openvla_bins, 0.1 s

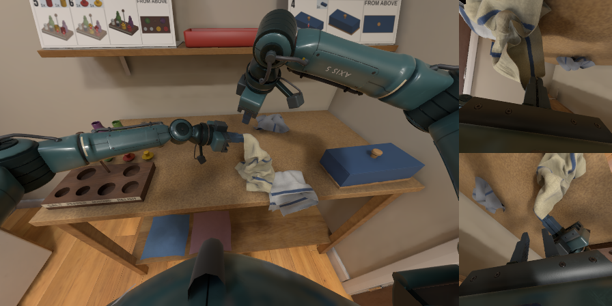R 55 -109 441, -8 34 94, -41 84 -35, 27. L 46 -50 524, 88 4 47, -35 -62 70, 2. Base. Head -6 41. Camera 477, 0 -75 -66

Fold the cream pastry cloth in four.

132 124 125 128 128 128 62 128 128 128 128 128 128 0 128 128 128 128 128
